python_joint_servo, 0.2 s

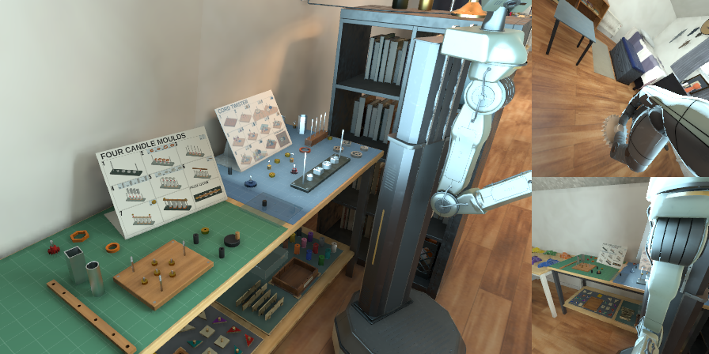R joints -14 -9 144 -27 -104 13, 428 2 72, -5 -18 -98, 96 -29 1, 5, tips 21 38 129, 24 70 131, 8 53 79, -13 51 70. Torso joints 631. Base. Camera 750 -1217 821, -75 46 -47, 51 86 3
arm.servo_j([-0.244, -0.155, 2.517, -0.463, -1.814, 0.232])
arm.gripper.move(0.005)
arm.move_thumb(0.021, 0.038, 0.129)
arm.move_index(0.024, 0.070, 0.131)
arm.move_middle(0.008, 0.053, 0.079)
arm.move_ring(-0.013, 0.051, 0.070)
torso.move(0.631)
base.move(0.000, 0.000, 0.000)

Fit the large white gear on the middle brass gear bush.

arm.servo_j([-0.243, -0.155, 2.517, -0.461, -1.814, 0.232])
arm.gripper.move(0.000)
arm.move_thumb(0.022, 0.042, 0.128)
arm.move_index(0.025, 0.067, 0.130)
base.move(0.001, 0.000, 0.000)
